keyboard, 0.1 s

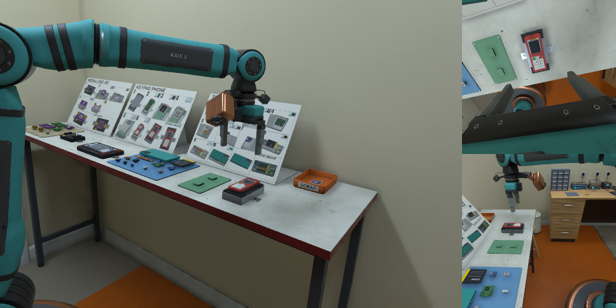R 40 225 885, 0 100 0, 80 0 -59, 110. Base. Camera 392, 2 27 96, 100 -6 0

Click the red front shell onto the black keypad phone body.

esc
